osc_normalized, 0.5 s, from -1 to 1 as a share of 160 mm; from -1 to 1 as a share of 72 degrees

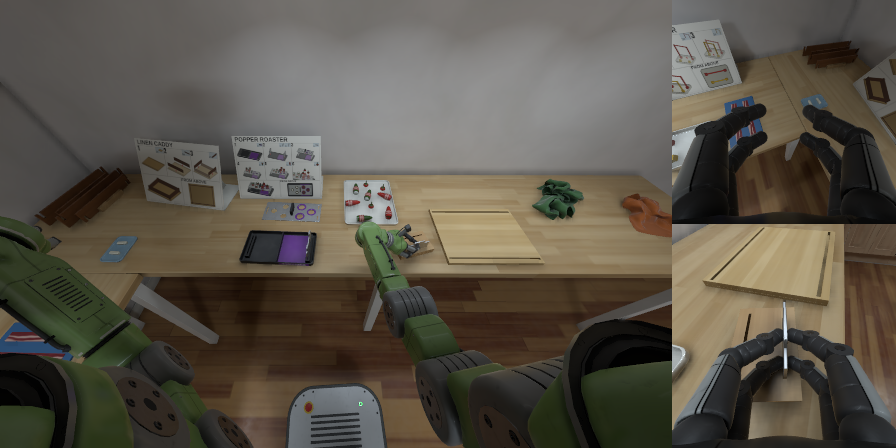R 610 -335 57, 18 -80 -57, -97 -22 0, 0, tips 18 -6 146, 18 10 146, -18 9 146, -18 -7 147. L 414 682 378, 35 74 -58, 91 -43 0, 40, tips 18 28 147, 18 -28 147, -18 -28 147, -18 28 147. Base. Camera 111 -2 800, 65 -3 -76, -5 -100 0

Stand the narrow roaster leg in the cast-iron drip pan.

[0.000, -0.002, 0.103, 0.000, 0.000, 0.000, 1.00, 0.000, 0.129, -0.098, 0.000, -0.165, -0.151, 0.000, -0.165, -0.151, 0.000, 0.162, -0.154, 0.000, 0.000, 0.000, 0.000, 0.000, 0.000, 0.37, 0.000, 0.000, 0.000, 0.000, 0.000, 0.000, 0.000, 0.000, 0.000, 0.000, 0.000, 0.000, 0.000, 0.000, 0.000]
